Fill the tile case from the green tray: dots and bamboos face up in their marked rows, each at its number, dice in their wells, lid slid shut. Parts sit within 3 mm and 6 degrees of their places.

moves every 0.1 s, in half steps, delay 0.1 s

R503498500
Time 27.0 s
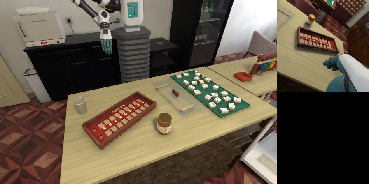C537 R446584501500600500521500402096t515488623i521606624m504606625r487607622l472604602e379489549

hold
R501496499
R500494497
R497492492497498500500
R495490487496498499500
R492488482496496499500
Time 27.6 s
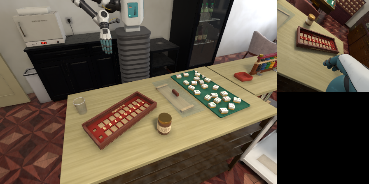C537 R445583500500600499522499402096t515488623i521606624m504606625r487607622l472604602e377490551

R491484481496496499500
R489482476494496497500
R486480474491494498500
R483478471491494498500
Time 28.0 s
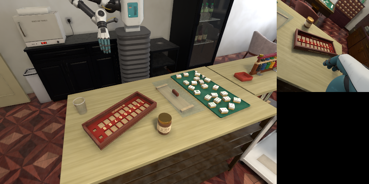C537 R443581495502600496524496403096t515488623i521606624m504606625r487607622l472604602e373494555

R482478470491492498500
R480476466490492496500
R478474461487490494500
R476472461486490495500
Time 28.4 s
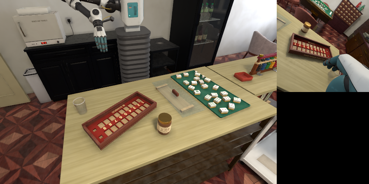C537 R439577490504599491529490405096t515488623i521606624m504606625r487607622l472604602e369499559

R476470461484490494500
R475468459481490494500
R478470459480488492500
R477470457477488493500
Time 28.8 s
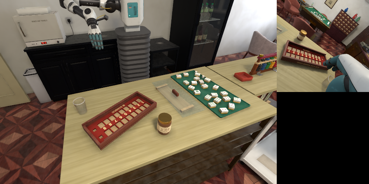C537 R434571481510598481535479409096t515488623i521606624m504606625r487607622l472604602e363511566

R477470457476488491500
R478470456473488491500
R479470454470488491500e504600520
R481470453467488492500e512604514
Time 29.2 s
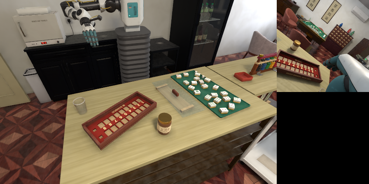C537 R428565471518591464541460418096t515488623i521606624m504606625r487607622l472604602e361531573

R485470451464490489500e522610509
R489470450463492490500
R492472449460494491500
R496472448459494492500
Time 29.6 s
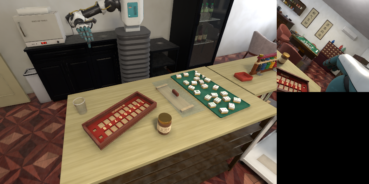C537 R425559461528579445542439433096t515488623i521606624m504606625r487607622l472604602e367553573

R500472449456498492500
R506472449456502492500
R510476447459506492500
R509478440468510490500
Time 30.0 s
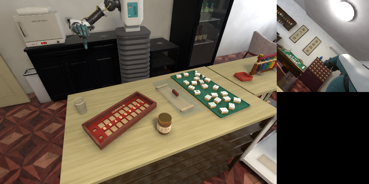C537 R425553450533558425538420455096t515488623i521606624m504606625r487607622l472604602e380570568

R505490432487514488500
R496508424515518484500
R489524423537522480500
R484530431551526476500
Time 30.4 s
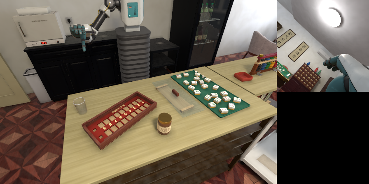C537 R425553435530553421526416453096t515488623i521606624m504606625r487607622l472604602e397579555

R482530443555530472500
R482526454557534468500
R487522464555538469500
R493516472552542469500
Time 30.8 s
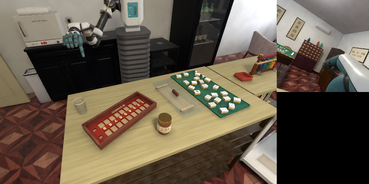C537 R422560424529574439499437423096t515488623i521606624m504606625r487607622l472604602e411577542

R503510479551544471500
R516504482547540475500
R532496486542532484500
R550490486537522495500
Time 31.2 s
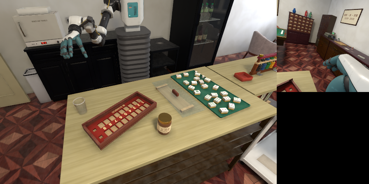C537 R423563420530585456470465411096t515488623i521606624m504606625r487607622l472604602e422572533

R569482490530508506500
R583474492525496512500
R588468496521488516500
R586464500518482519500
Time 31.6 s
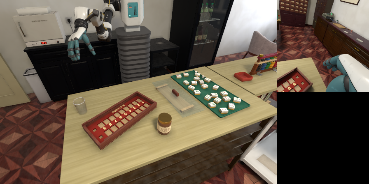C537 R435561418527593473463485409096t515488623i521606624m504606625r487607622l472604602e438561523

R585462505515480519500
R581458509515480519500
R576458512514482518500
R570458515512484516500
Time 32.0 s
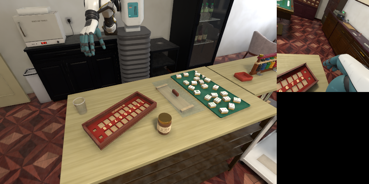C537 R452555419517598487476492403096t515488623i521606624m504606625r487607622l472604602e451550518

R566462517511484515500
R557464517508486515500
R547466516505486513500
R539470517505488510500
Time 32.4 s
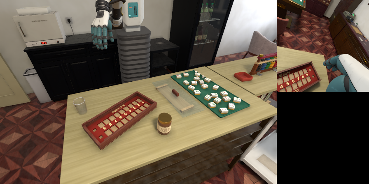C537 R464548422507600496487497401096t515488623i521606624m504606625r487607622l472604602e460540517

R530476514506492508500
R525480512505494507500
R516486509
R510490507500498503500
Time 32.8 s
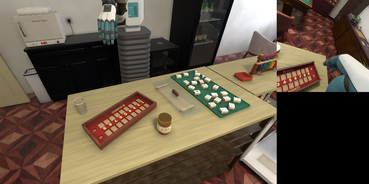C537 R470543424501600500494500400096t515488623i521606624m504606625r487607622l472604602e465535517

hold
hold
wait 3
R503494506
hold
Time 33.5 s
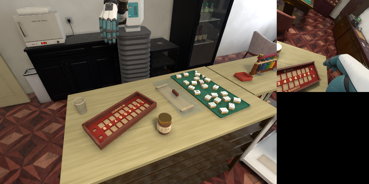C537 R471543425500600500494500400096t515488623i521606624m504606625r487607622l472604602e465534517

R503494506
hold
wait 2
Rm500497500
Ri498500500m500480498r500487501l500497502
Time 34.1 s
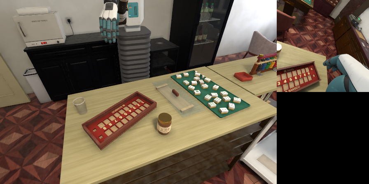C537 R471542425500600500494500400096t515488623i521606624m504606625r487607622l472604602e466534517

Ri496500500m500453483r500460494l502476507
Ri495500500m502445459r502440468l506444494
Rm503463455r503451451l507440465
Ri498500500m502486469r503478455l504465454
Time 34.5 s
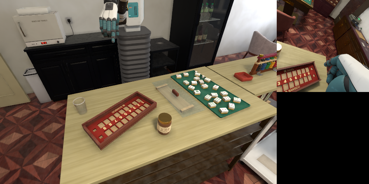C537 R471542425500600500494500400075t515488623i517605624m505550595r488551602l476558604e466534517

Rl501493468
Rl500501487
Rm500500499r500500498
R502500504r500500499l501500497
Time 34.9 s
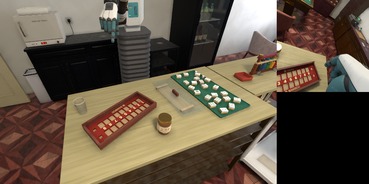C537 R471542425500600500494500400072t515488623i515606624m506543575r490540567l478539562e466534517

R502508504e499512499
R502520504e499524499
R503534503e498536496
R501540501e498544496
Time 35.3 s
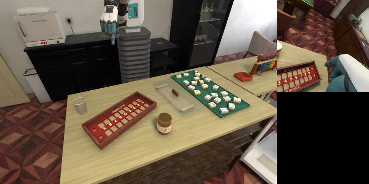C537 R471547425500600500494500400072t515488623i515606624m506543575r490540567l479539560e466539517

R501548501e498554496
R502554504e498558496
R502546504e500552497
R503534503e500542494
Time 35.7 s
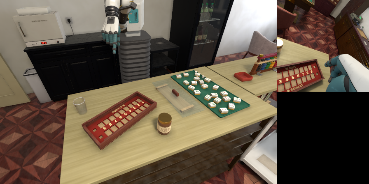C537 R471558425500600500494500400072t515488623i515606624m506543575r490540567l479539560e466550517

R503538503e500546494
R503542503e500548494
R501534501e500544494
R500534503500500500500e500544492
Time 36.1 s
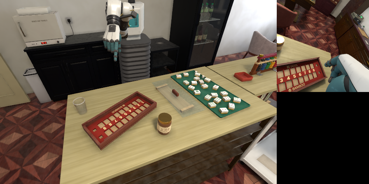C537 R472565425500600500494500400072t515488623i515606624m506543575r490540567l479539560e466557516

R502542504e500550492
R502544504e501552493
R503538503e501548493
R503536503e500546492
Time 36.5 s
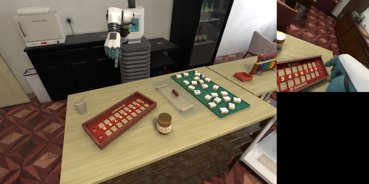C537 R471574425500600501494501400072t515488623i515606624m506543575r490540567l479539560e466567515

R503536503e501546490
R500536503e501548490
R500538503e501550490
R500538503e501550490
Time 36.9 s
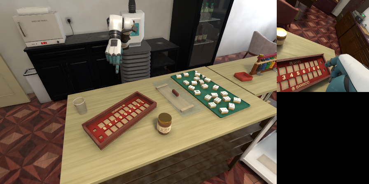C537 R471583425500600500494500400072t515488623i515606624m506543575r490540567l479539560e467580513

R502540504e501550490
R503536503e501548490
R502536504e502548489
R502536504e502550489
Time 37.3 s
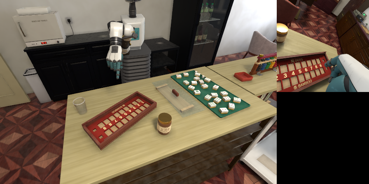C537 R472590425500600501494500400072t515488623i515606624m506543575r490540567l479539560e468588512

R502534504e502550489
R502530504e502548486
R502524504e502544483
R502514504e501530487
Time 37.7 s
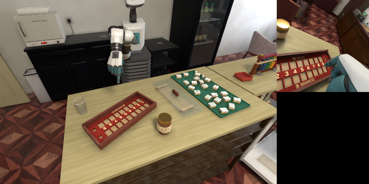C537 R471598425500600500494500400072t515488623i515606624m506543575r490540567l479539560e468598510

R502500504
hold
hold
hold
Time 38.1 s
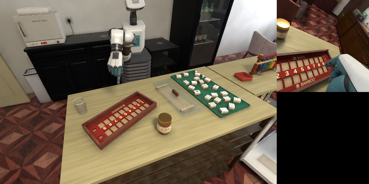C537 R471598425500600500494500400072t515488623i515606624m506543575r490540567l479539560e469602508

hold
hold
B501502503
B503510511
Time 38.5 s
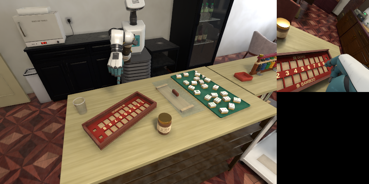C537 R472598425500600500494500400072t515488623i515606624m506543575r490540567l479539560e469602508

B505523524
B508536539
B511547551
B513556561
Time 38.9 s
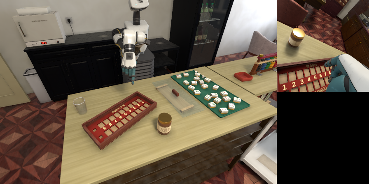C537 R504598425500600500505500400072t515488623i515606624m506543575r490540567l479539560e493601508

B513562566
B513565570
B513566571
B513564570
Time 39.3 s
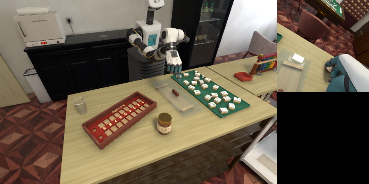C537 R558599431500600501522501402072t515488623i515606624m506543575r490540567l479539560e527602510

B512558563
B510550554
B508540544
B506527530
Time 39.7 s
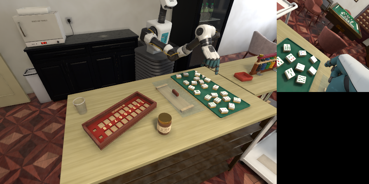C537 R615599449499600500539501408072t515488623i515606624m506543575r490540567l479539560e575602523

B504514516
hold
hold
hold
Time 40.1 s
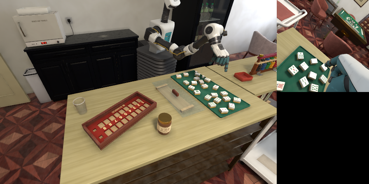C537 R622599452500600500542500409072t515488623i515606624m506543575r490540567l479539560e581602525

hold
hold
R513508504494486503500t500506502i500494502
R518522498489472506500t500512502i500489502
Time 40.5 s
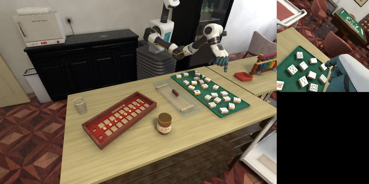C537 R622599452500600500542500409072t515488623i515605624m506543575r490540567l479539560e581602525

R522532496488464508500t500511501i500488501
R524532497488464508500t500511500i500489500
R524532497488464508500t500509499i500490499
R524532497488464508500t500510500i500489500
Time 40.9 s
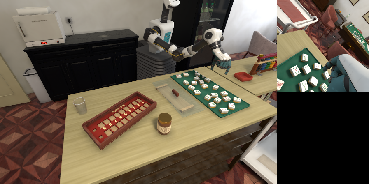C537 R627606451495599490565496424046t515504625i515588625m506543575r490540567l479539560e580606526

R524530497488464508500t500511500i500495500
R521534498488464508500t500508500i500493500m500500499r500500499l500500499
R521532498486464506500t500502500i500496500l499500500
R521532498486464506500i500498500l500500501
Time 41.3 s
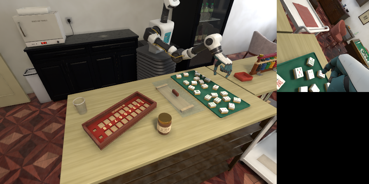C537 R631613449493598480582494443032t515514625i515579625m506543574r490540566l479539559e579609527

R521532498488464508500t501513498i501487498m500500498r500501498l500500499
R521532498488464508500t500502500i499500500m500500501r500500501l501500500
R520534499488464508500i499503500m500500501r500500501
R518534498488464508500
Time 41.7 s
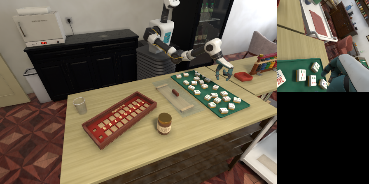C537 R635619448494596472593495463025t516519624i515574625m506543574r490540566l479539559e578611527

R518534498488464508500i500502500
R520532496489464506500
R520534499489464506500
R518532498486464506500
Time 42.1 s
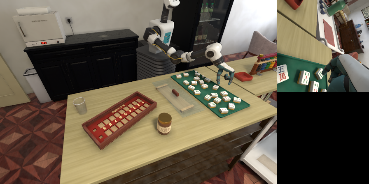C537 R639626446497593463599498487030t515516625i515578625m506543574r490540566l479539560e577612526

R520532499486464506500
R518532498488464508500
R518532498490472508500
R517528496493480505500
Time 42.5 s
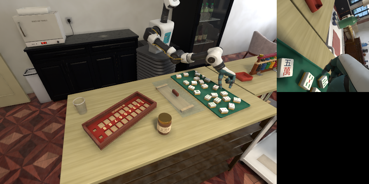C537 R644634445503589454599503514030t515516625i515578625m506543574r490540566l479539560e577609525

R511516499496488502500
R504504501
hold
hold
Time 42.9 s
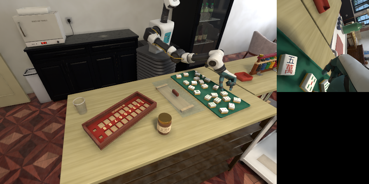C537 R645637444505588453598505519030t515516625i515578625m506543574r490540566l479539560e577608524

hold
R499512504
R500528506
R500536506
R500528506
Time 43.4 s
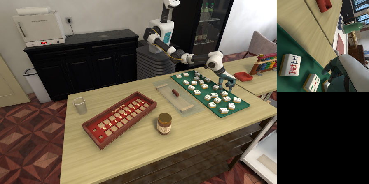C537 R646641445505588453598504519030t515516625i515578625m506543574r490540566l479539560e577609525

R499514504
hold
hold
hold
hold
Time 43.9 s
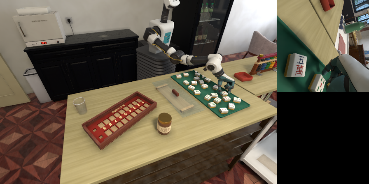C537 R645644445505588453598504519030t515515625i515578625m506543574r490540566l479539560e577611525

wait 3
Rt500506500i500495500
hold
Ri500495500
R497494503t500505500i500495500
R497492503t500505500
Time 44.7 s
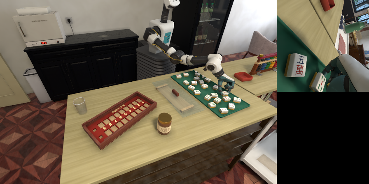C537 R645644445505588453598504519023t515521625i515573625m506543574r490540566l479539560e577611525

R500486503t500503499i500498499
R500468503500502500500t500507498i501492498m500500498r500500498l500500498
R493446502500504500500t501513497i502487497m500500497r500500497l500500497
R469432496499508499500t501514497i502486497m500500497
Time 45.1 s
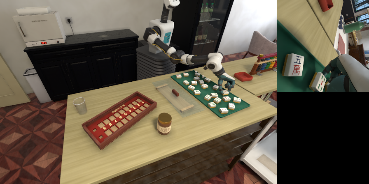C537 R645641445504588453598504518021t515522624i515572625m506543573r490540565l479539559e577610525

R439434490500512500500m500500497r500500497l501500497
R407456483500518500500m500500497r500500497
R389478477501518501500m500500497l501501498
R381496476501518501500m500500497r499500497l500500498
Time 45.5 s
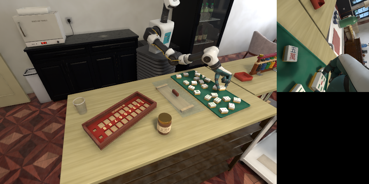C537 R632630442501588453600504509020t515523624i515572625m506543569r491540561l480539555e573614523

R380496474501518501500
R380496477500520503500m500500497r500501497l500500498
R380496477500520503500
R381496476500518500500
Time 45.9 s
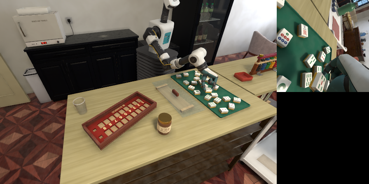C537 R604630436493588454600505494020t515523624i515572625m506544565r490541558l479539553e555625518

R381496476500518500500m500501498r499501499l500501499
R380496474501518501500
R381496476501518501500
R380496474501518501500m500501499r500501499l500501499
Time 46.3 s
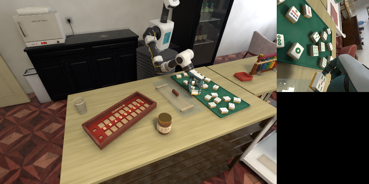C537 R581630430487589455598505482021t515523624i515572625m506545563r490541557l479540552e537628514

R380496474499520501500
R381496476499520501500
R381496476499518501500
R381496476501518501500
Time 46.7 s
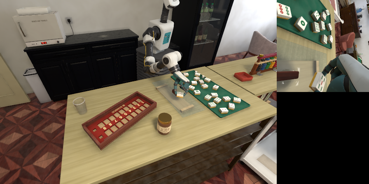C537 R560630426482588457595506471021t515523624i515572625m506545562r490542556l478541551e521628512

R381496476501518501500
R379496476500520500500
R380496474499518501500
R379496476499518501500
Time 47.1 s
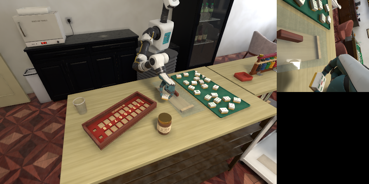C537 R536631420476588460591506459021t515523624i515572625m506545562r490542556l478541551e499622512

R380496474500518500500
R381494476500520500500
R380494474500520500500
R381496476499518501500
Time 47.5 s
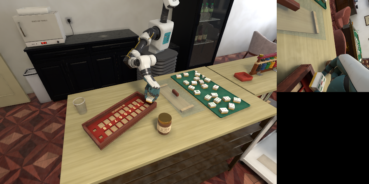C537 R508630414470588464584507446021t515523624i515572625m506545562r490542556l478541551e479609515

R380496477499518501500
R380496477500518503500
R383498477501518501500
R394514479500518500500
